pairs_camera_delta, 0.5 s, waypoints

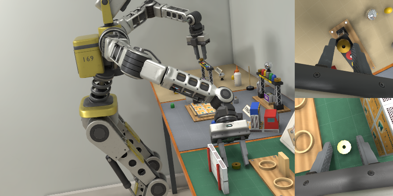R 255 187 1087, 11 89 -44, -99 14 3, 47. L 282 -214 1969, 24 89 39, 75 9 -66, 32. Base. Camera 542, -14 -95 -29

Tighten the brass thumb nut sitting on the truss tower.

R: position x=+0 y=+0 z=+0 | L: position x=+0 y=+0 z=+1 rotation rx=-11.2 ry=-24.7 rz=-3.2 | base forward=+0 left=+0 turn_left=+0.0
